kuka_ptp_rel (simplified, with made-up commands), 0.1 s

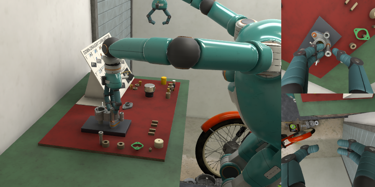R joints 111 85 -60 57 90 -112 -2, 540 -526 297, 1 0 -100, 100 1 1, 42, tips 0 -30 129, 12 29 130, -12 29 130. L joints 114 67 -89 81 -78 81 164, 593 269 115, 0 0 -100, -60 80 0, 20, tips 0 19 145, 12 -18 147, -12 -18 147. Torso joints 394. Base. Camera 303 1259 610, 17 -91 -39, -98 -19 2

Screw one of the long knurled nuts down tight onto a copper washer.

R: GRIP(42.0)
L: PTP_REL {A1 -0.52, A2 0.07, A3 0.83, A4 -0.06, A5 -0.37, A6 0.38, A7 -10.54}
L: GRIP(11.4)
